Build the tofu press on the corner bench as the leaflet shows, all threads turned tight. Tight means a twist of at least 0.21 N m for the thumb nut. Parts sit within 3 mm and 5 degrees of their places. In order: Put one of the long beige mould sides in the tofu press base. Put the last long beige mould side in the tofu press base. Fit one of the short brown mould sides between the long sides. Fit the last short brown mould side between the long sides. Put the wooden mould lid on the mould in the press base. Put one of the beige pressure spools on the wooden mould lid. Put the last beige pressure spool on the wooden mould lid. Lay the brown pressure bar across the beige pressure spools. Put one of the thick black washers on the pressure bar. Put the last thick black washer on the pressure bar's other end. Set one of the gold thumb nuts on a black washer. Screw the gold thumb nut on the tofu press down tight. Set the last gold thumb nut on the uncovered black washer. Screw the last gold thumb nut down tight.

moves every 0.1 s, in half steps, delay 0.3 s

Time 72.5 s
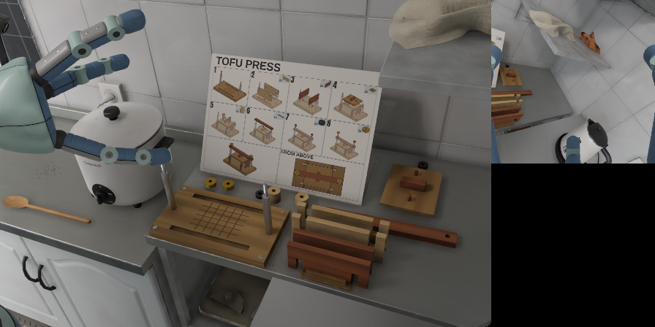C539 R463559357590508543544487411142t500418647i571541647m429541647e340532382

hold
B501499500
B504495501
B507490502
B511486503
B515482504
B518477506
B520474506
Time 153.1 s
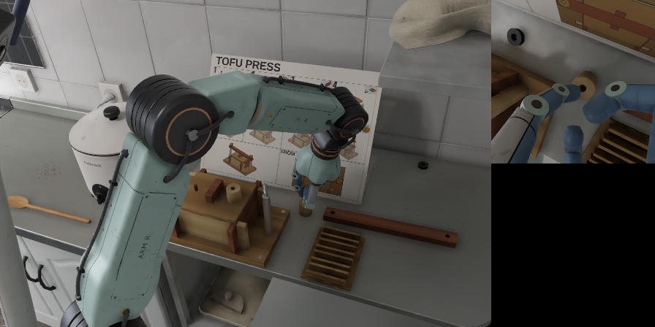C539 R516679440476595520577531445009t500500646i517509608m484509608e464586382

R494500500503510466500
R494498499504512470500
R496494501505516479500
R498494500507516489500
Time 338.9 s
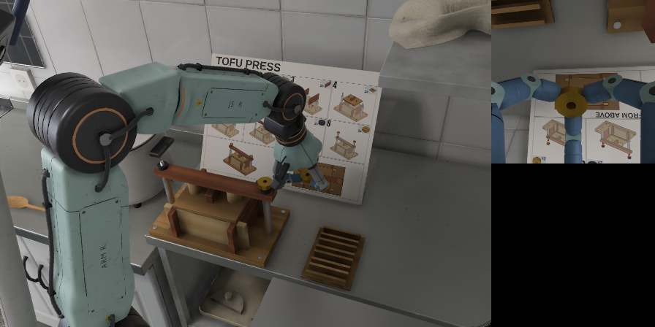C539 R516663436524594524447492585023t500478632i517510632m484510632e442575367

R402474527493470504500
R401478522492470506500
R400480518492468506500
R400484514493468504500
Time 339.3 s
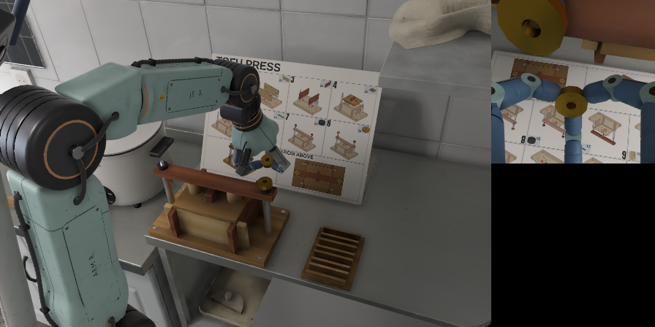C539 R495656442521594526430495571023t500478632i517510632m484510632e434573358

R399484509493470502500
R397488509489470503500
R399490509484470504500
R406494511480470505500
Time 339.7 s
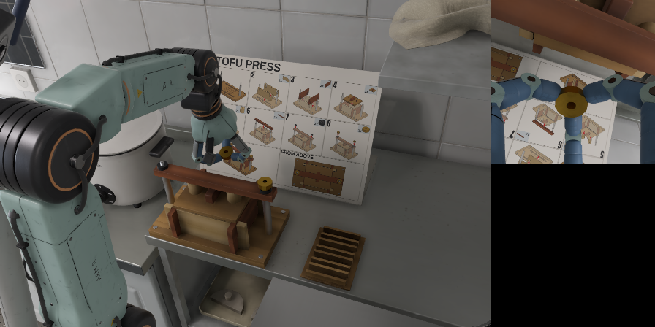C539 R473652445513596525416497554023t500478632i517510632m484510632e434573351

R417496510478474507500
R433498510477480509500
R450498510477484509500
R465500510482488508500
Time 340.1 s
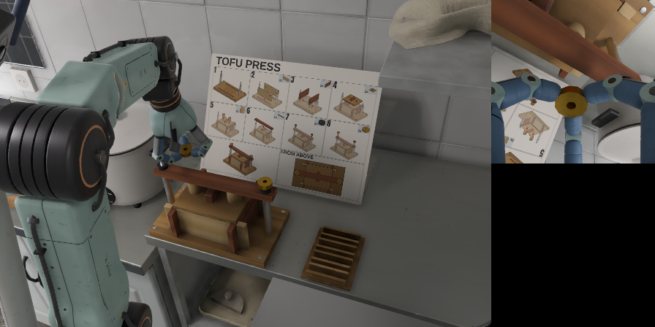C539 R452650446507598516406501535023t500478632i517510632m484510632e438573350

R476502506488494507500
R487500503493498504500
R498500501498498501500
hold
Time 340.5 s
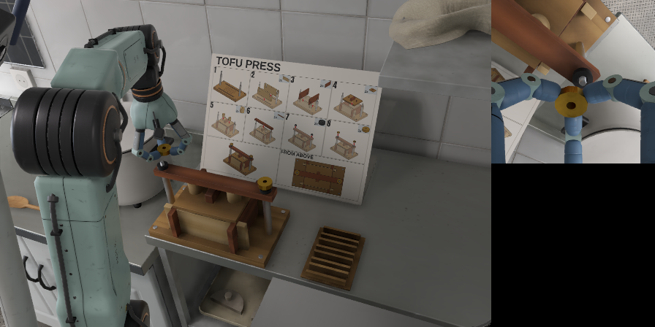C539 R442650448501600502403500525023t500478632i516510632m484510632e440574360

R500500500
Rt500504497m504497497
R499502496500500498500
R498504491499500496500
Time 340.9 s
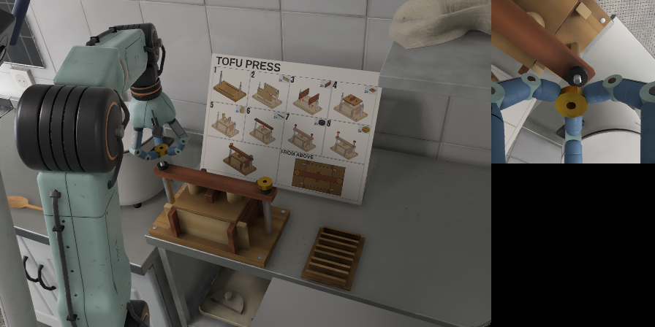C539 R441650448500600500403500523023t500478632i516510632m484510632e440574362

R496506491
R496508493497500497500
R498508493497500497500
R499508496499500498500
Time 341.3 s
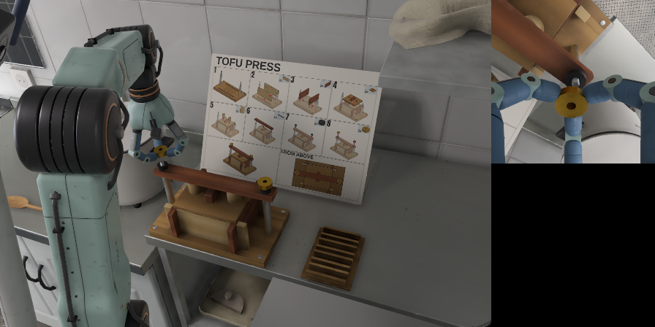C539 R441651447502600500403502524023t500478632i516510631m484509631e440574361

R499508498
R500508500
R500510500
R500510500
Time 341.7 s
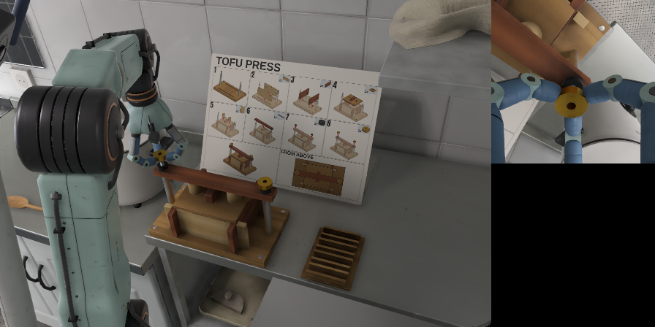C539 R440653446503600498403504524023t500478632i516510631m484509631e440574361

R500508500
hold
R500502498
hold
